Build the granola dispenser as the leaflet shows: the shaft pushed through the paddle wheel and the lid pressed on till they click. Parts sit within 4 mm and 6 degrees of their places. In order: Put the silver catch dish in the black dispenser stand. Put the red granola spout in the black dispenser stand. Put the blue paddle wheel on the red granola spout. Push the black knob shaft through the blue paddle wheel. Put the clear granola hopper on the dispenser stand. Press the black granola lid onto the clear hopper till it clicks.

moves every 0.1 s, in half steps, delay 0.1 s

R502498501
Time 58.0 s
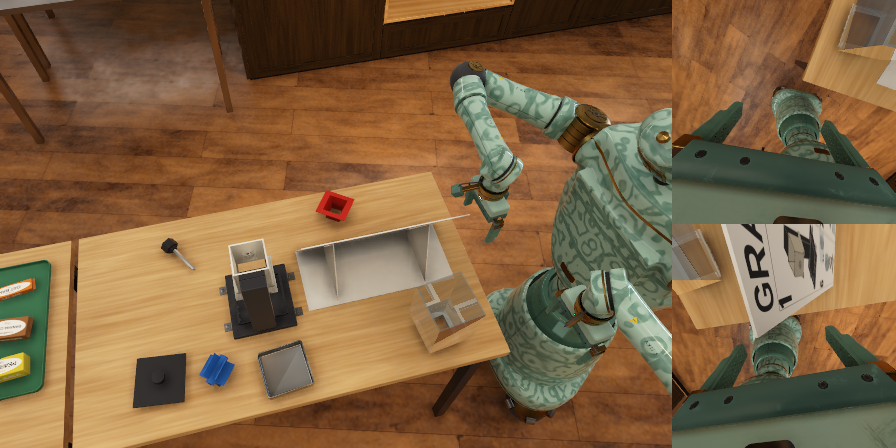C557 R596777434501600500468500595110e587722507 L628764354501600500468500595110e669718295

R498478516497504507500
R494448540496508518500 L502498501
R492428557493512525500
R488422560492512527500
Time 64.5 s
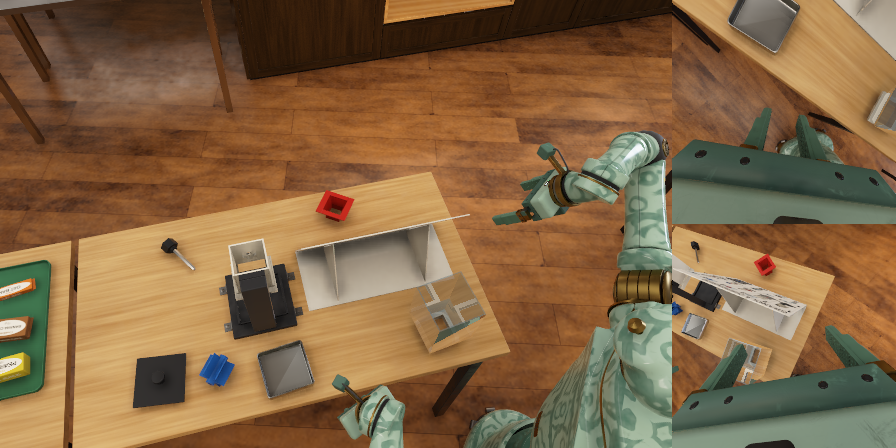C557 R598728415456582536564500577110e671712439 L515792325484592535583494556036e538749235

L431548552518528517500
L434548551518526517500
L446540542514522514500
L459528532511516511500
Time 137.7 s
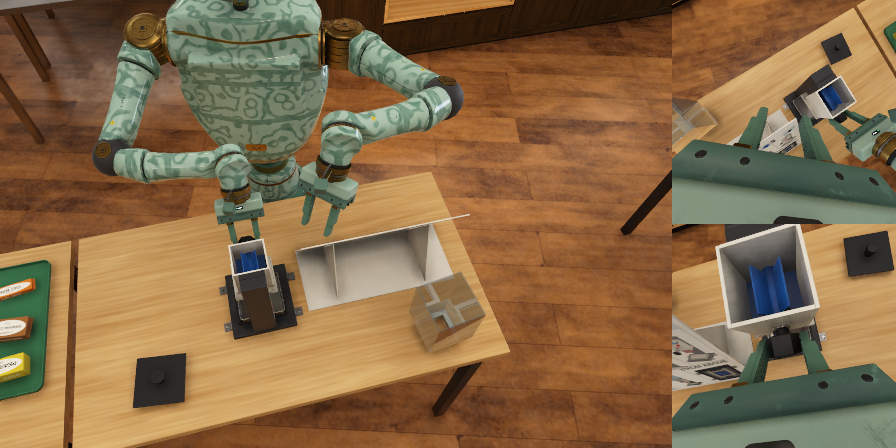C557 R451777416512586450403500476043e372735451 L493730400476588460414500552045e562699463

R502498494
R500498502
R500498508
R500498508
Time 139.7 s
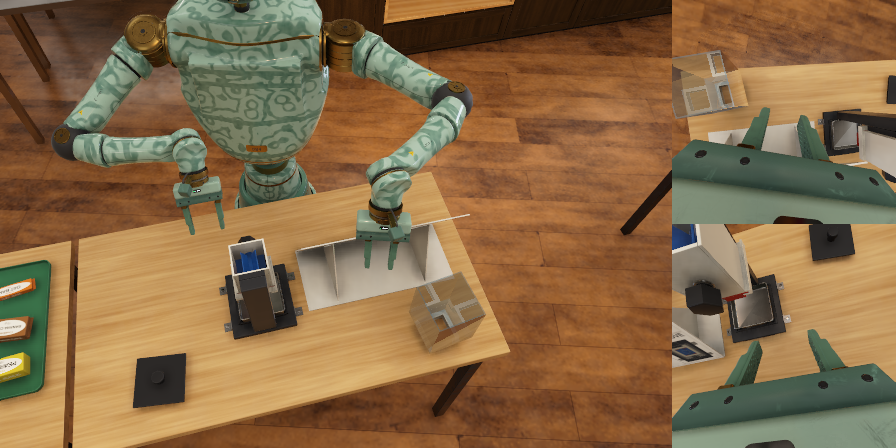C557 R418781428513584448403500476064e339736468 L532753387499592461400498499040e570707470

R426542455 L584548477506464498500
R439546441 L584548477506464498500
R449546431 L574544479504468500500
R457546426 L560534485502476500500
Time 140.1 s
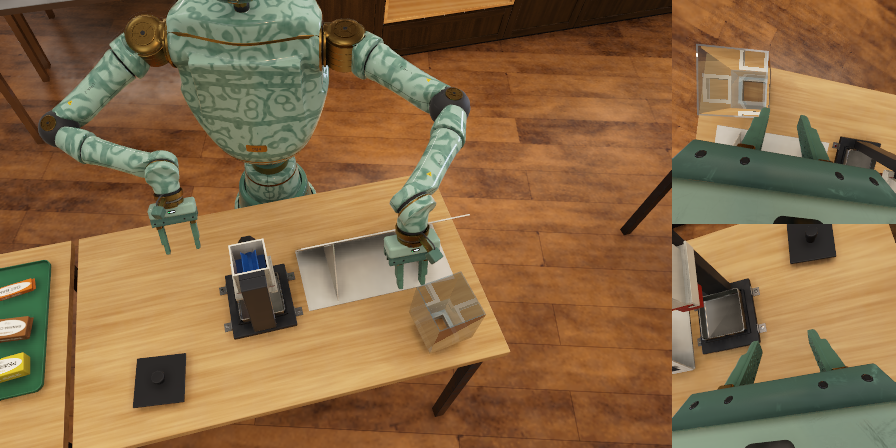C557 R405792416513585449403500476064e332736476 L550764381509594466404499473040e568711469

R463542432 L540522490500484498500
R471534444e506500492 L522512494500490498500
R478524460 L512506496500494498500
R488514474
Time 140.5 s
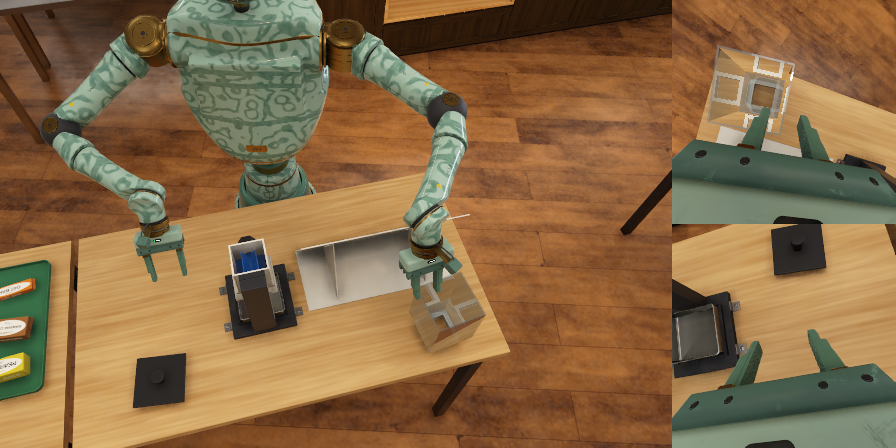C557 R398800403513585448403500476064e334737474 L556768380512594468407500464040e567712468

R494508488
R496502496
R500498500
hold
hold
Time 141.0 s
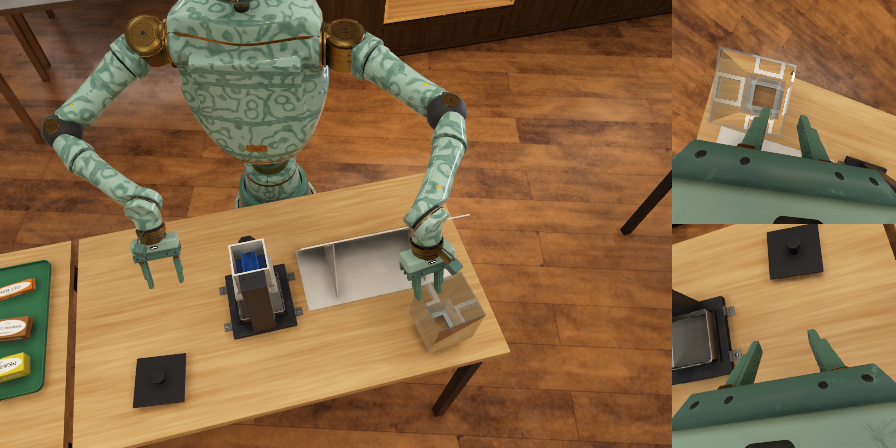C557 R397801401513585448403500476064e334737474 L556768380513594468407500464040e567712468

L500522490500500502500
L502546478
L502550476
L502544482
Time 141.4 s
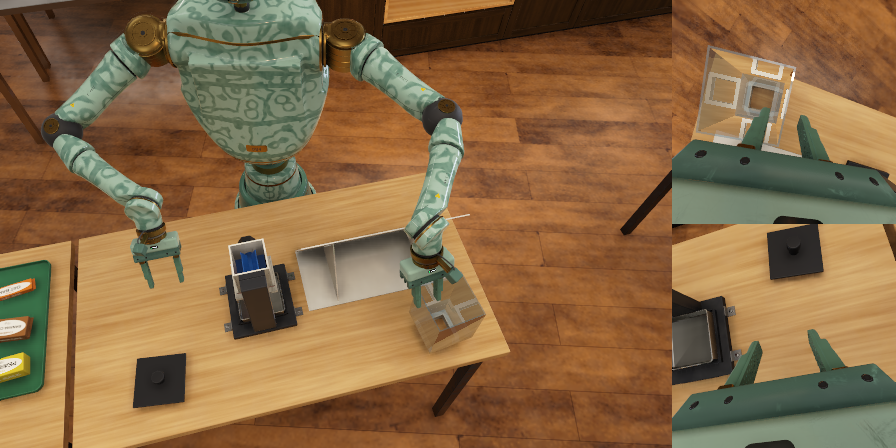C557 R397801401513585448403500476064e334737474 L556774376512594468407500464040e565715465

L504538486
L504534488
L502528492
L502522494e492504494
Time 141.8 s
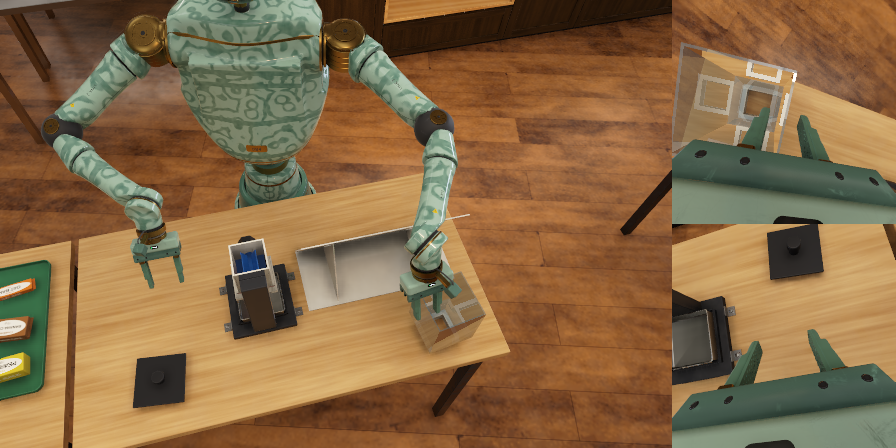C557 R397801401513585448403500476064e334737474 L557783373512594468407499464040e560720462

L502514496500498500500
L500506498
L500502500
hold
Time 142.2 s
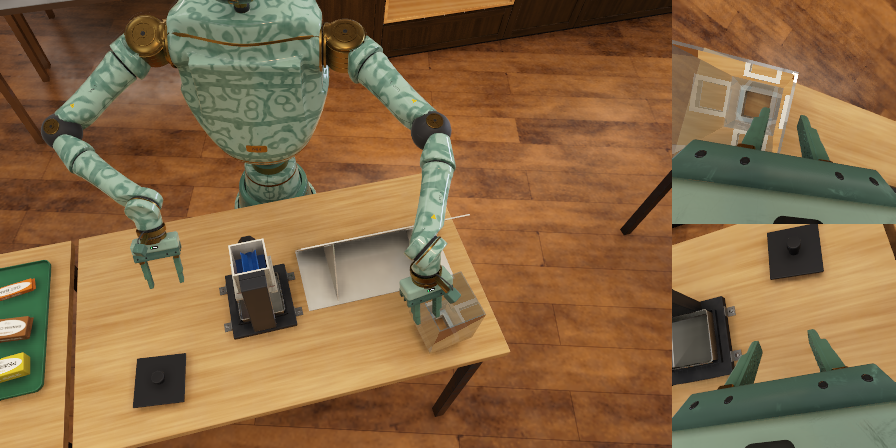C557 R397801401513585448403500476064e334737474 L557786372512594468407499463040e559720461

hold
L500498500500500500460
hold
hold
hold
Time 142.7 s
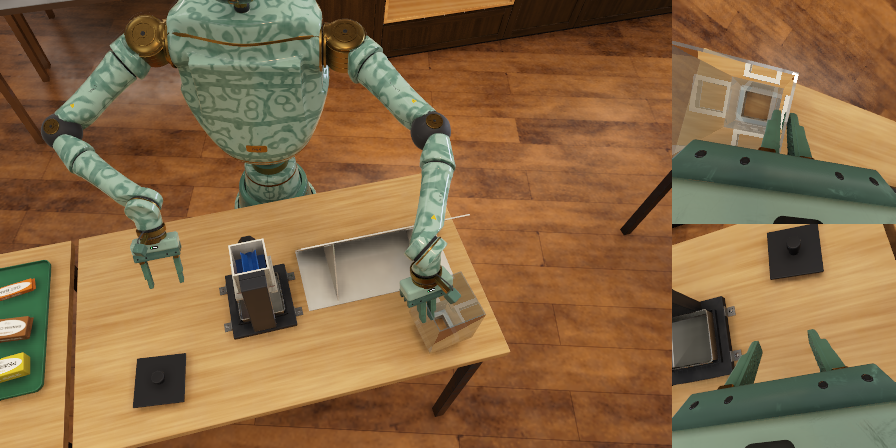C557 R397801401513585448403500476064e334737474 L557786372512594468407499463002e558720460

L500494502
L498466502500502500500
L492432504
L476414512500508500500
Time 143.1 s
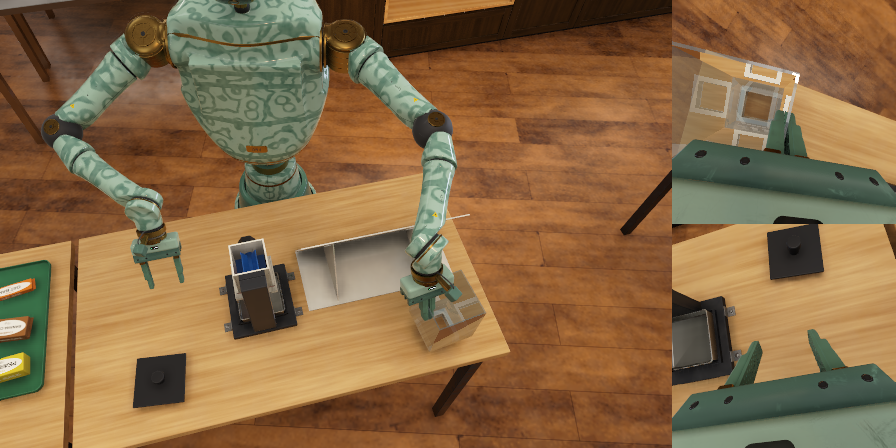C557 R397801401513585448403500476064e334737474 L557779372511594468407499464003e560717461

L458406520500516498500
L448406523500518498500
L444406523500520500500
L444408523498520500500
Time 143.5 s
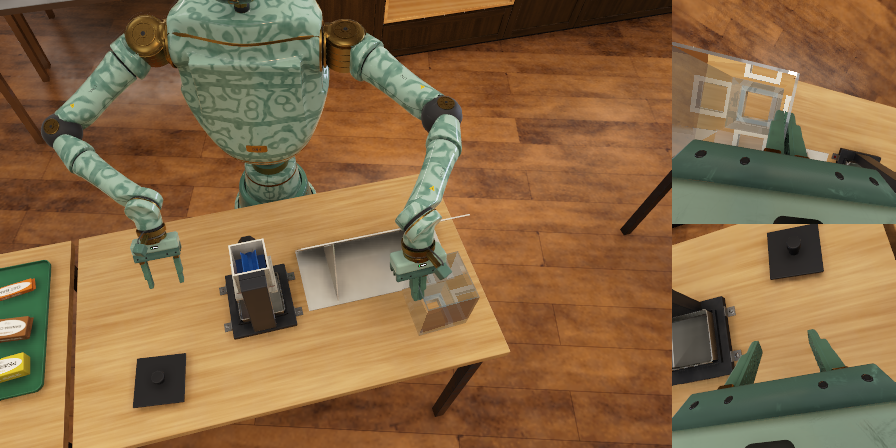C557 R397801401513585448403500476064e334737474 L546759377508594467403500476003e564709464

L444408523498520500500e506458506
L442408525500520500500e500456502
L440408525500520500500e496458500
L438410527500522500500
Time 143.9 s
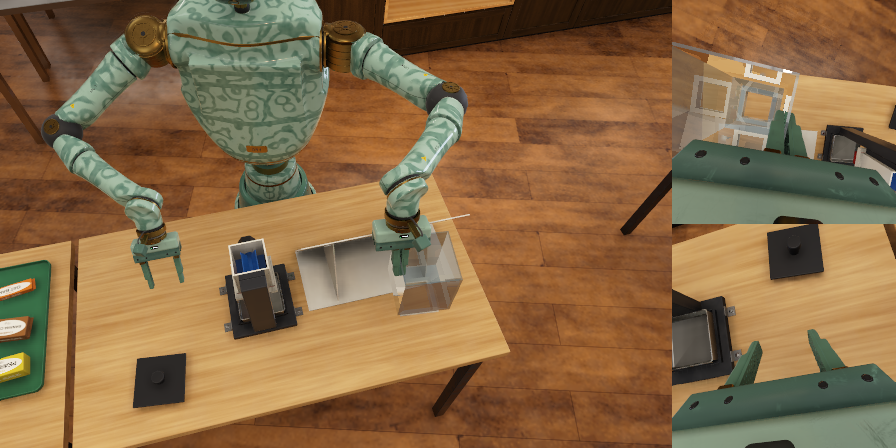C557 R397801401513585448403500476064e334737474 L534740383502594466400499491003e565701465

L436412529500522498500
L432414529500520498500
L430416529500520500500
L428418531498520500500
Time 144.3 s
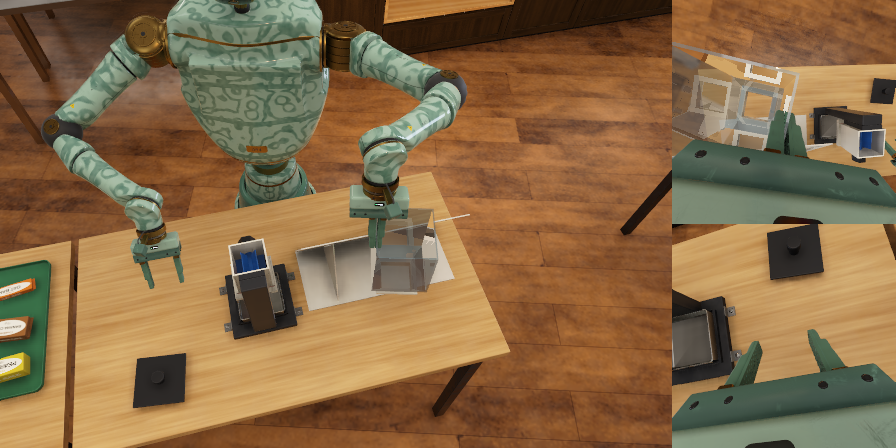C557 R397801401513585448403500476064e334737474 L520722389497594467400499506003e561692464

L426422533498520500500
L424424533498522500500
L424426533500520500500
L436436529500516498500
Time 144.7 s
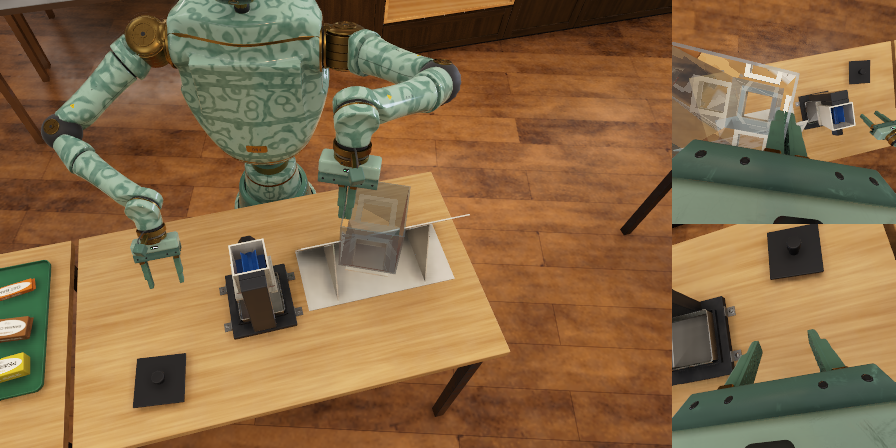C557 R397801401513585448403500476064e334737474 L504706396492594467402499521003e555682462

L450450523498514498500
L466466516498510500500
L482478510500506500500
L492488506
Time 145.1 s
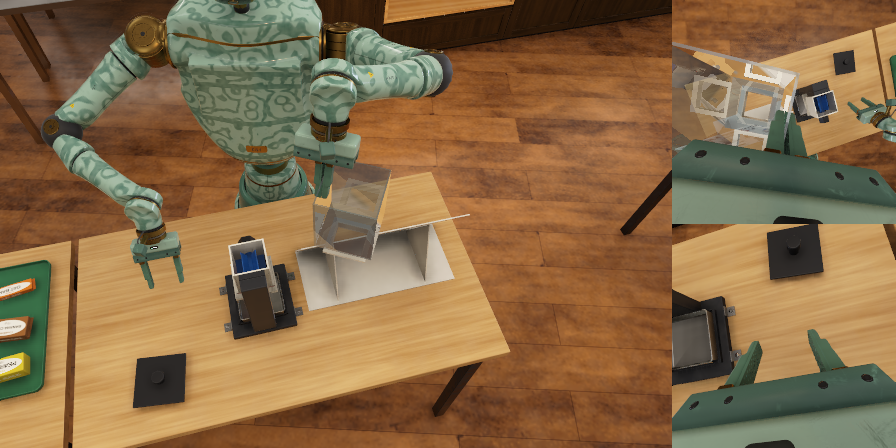C557 R397801401513585448403500476064e334737474 L496699399490594467404499528003e552678461

hold
L500496502498500498500
hold
hold
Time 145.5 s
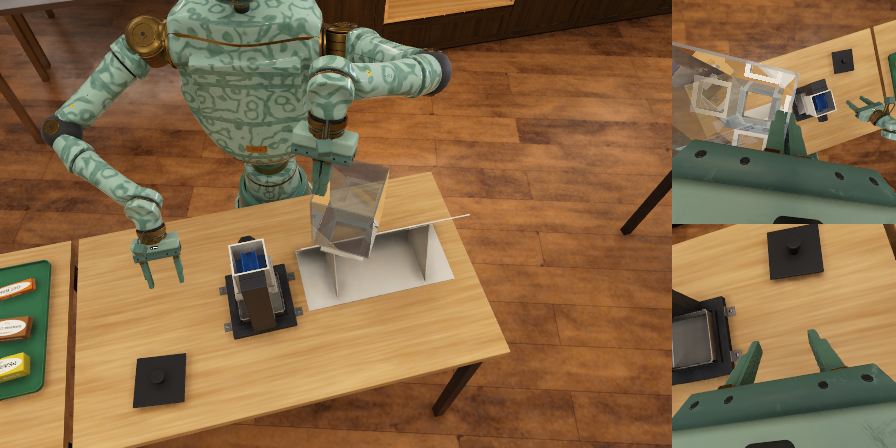C557 R397801401513585448403500476064e334737474 L495699400490594467404499528003e551677461

L500498502 B500495505
B501486515
B501477527
B501469537
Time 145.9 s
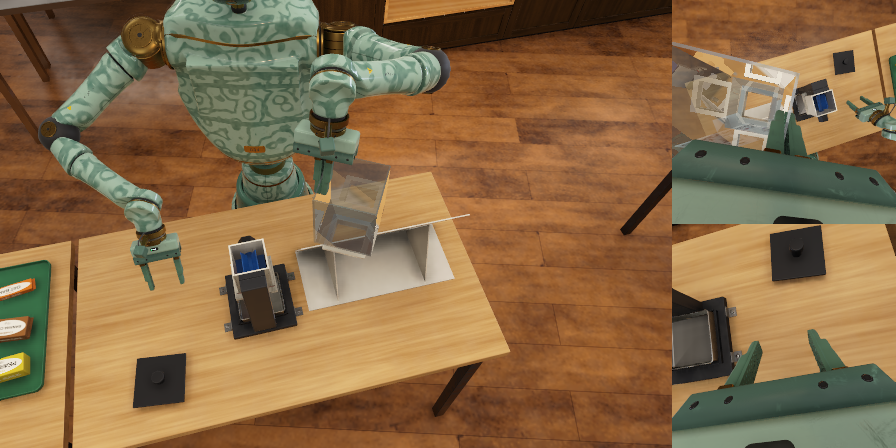C557 R397801400514585449404500473064e332737471 L496699401490594467403499525003e550677463

B502461546
B503454553
R498500500 B504449558
B505447561
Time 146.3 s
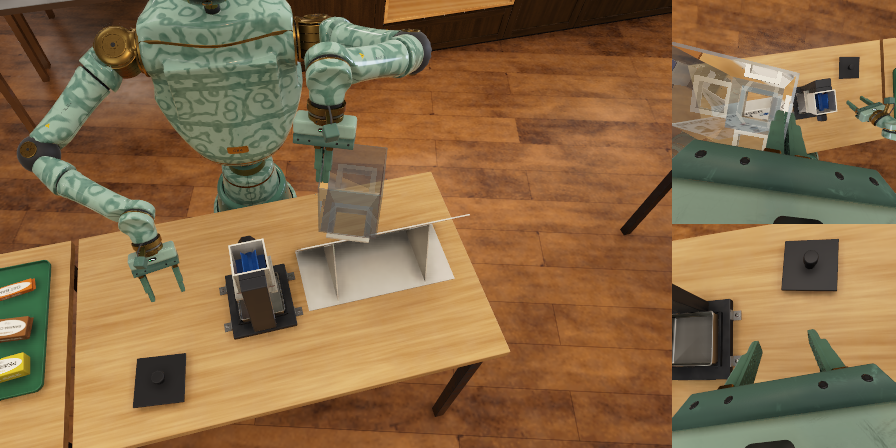C557 R399801393522585451409500459064e325737455 L497699408495594466401499511003e542677476

B505446563
B504447562
B503449559
B503454553
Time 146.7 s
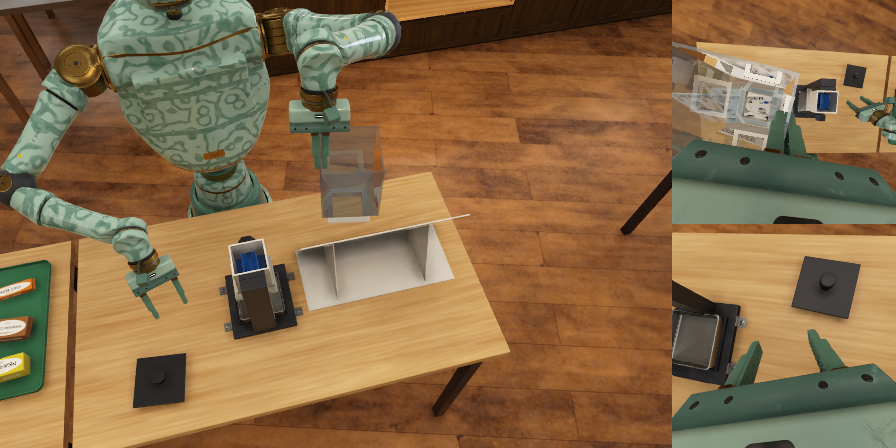C557 R404801382531585457419500441064e318737426 L495699418503594466401499490003e523677496

B503460546
B502467537
B501476527
B501486517
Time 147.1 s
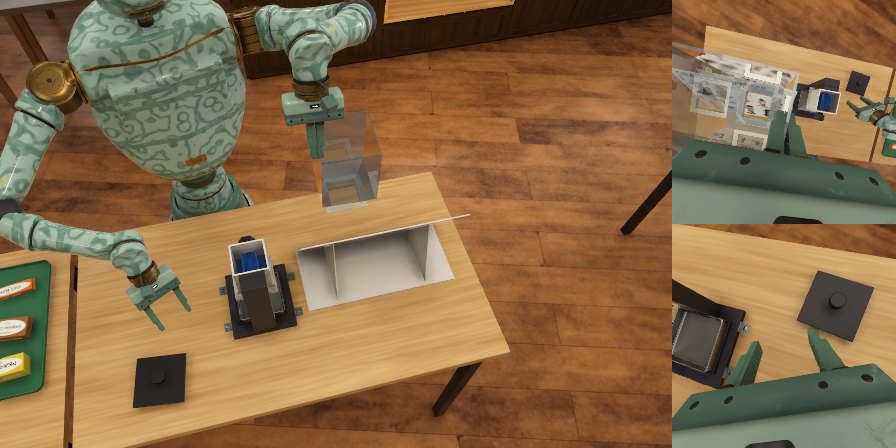C557 R406801377536585461426500432064e317737412 L494699423507594466402499479003e514677503

hold
hold
hold
hold
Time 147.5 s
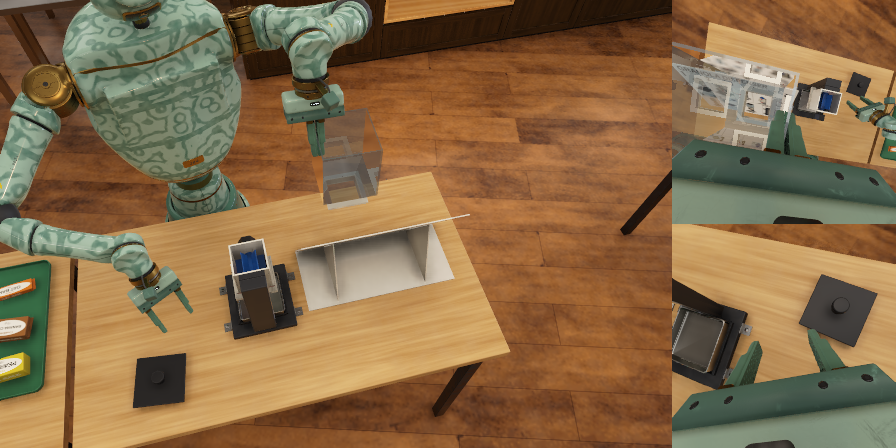C557 R408801377537585461428500431064e317737408 L494699424507594466403499477003e512677505

hold
hold
hold
L462506485
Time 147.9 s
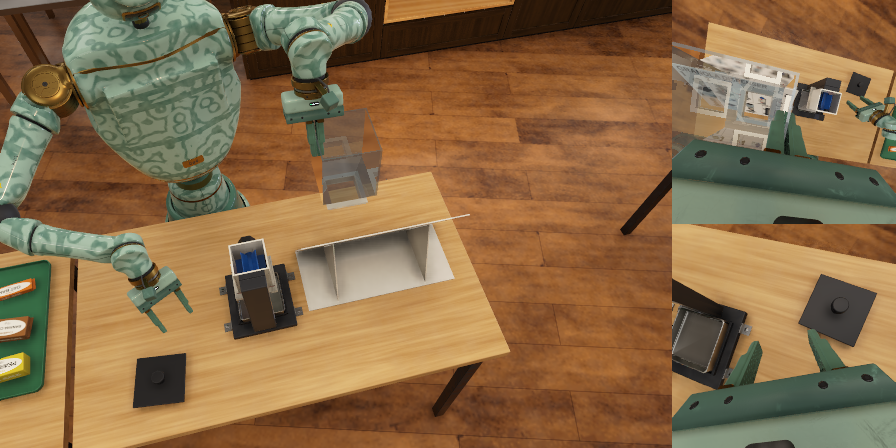C557 R408801377537585461428500431064e317737409 L494699424507594466403499477003e512677505

L422516466
L407520457
L409518458
L411518462
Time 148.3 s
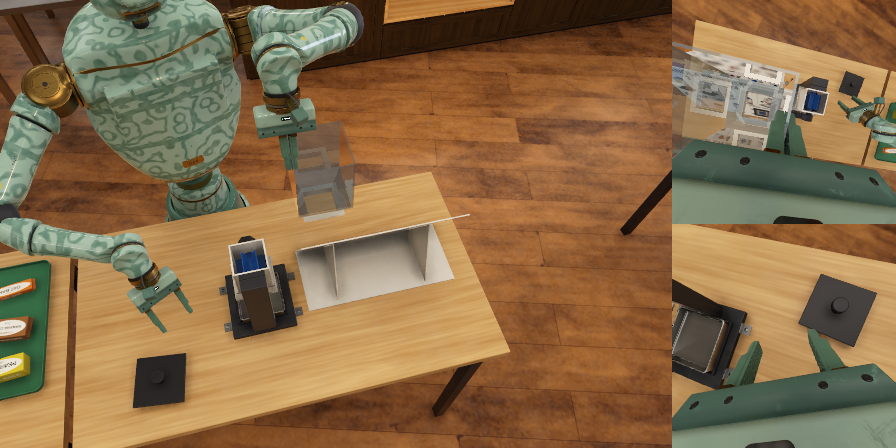C557 R407801376537585461428500431064e317737409 L478703417507594467403500477003e507676497

L413518463
L412518460499498497500
L412518460
L416518462
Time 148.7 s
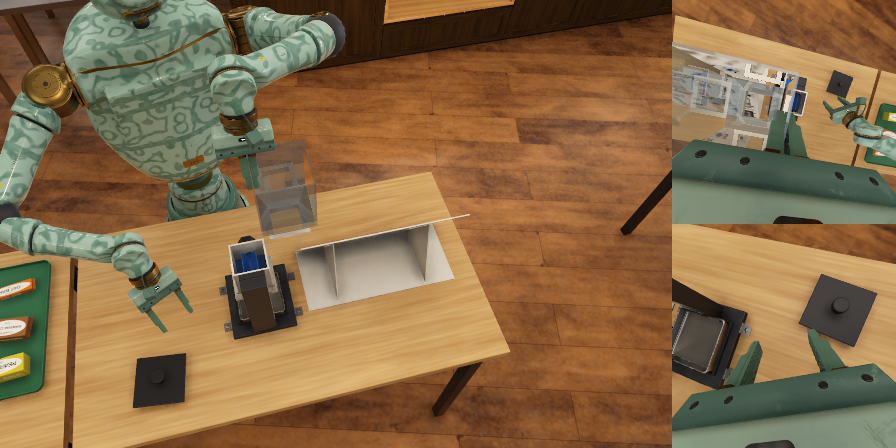C557 R408801377537585461428500431064e317737409 L459707408508594467403500476003e497674485

L423520465
L431522467
L439522469
L463522476
